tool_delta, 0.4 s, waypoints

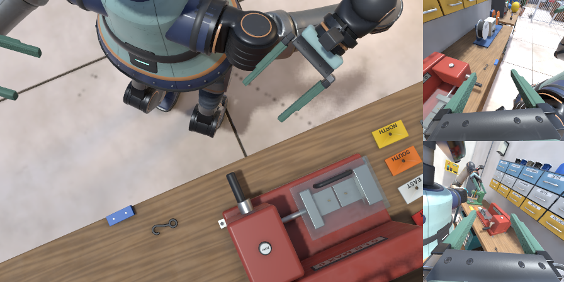R -330 643 195, 96 7 -27, -23 -34 -91, 80. L 90 698 163, -67 50 -55, -70 -17 70, 80. Camera 1964, -1 99 12, 100 1 0

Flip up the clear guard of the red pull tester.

L486482499502497506458
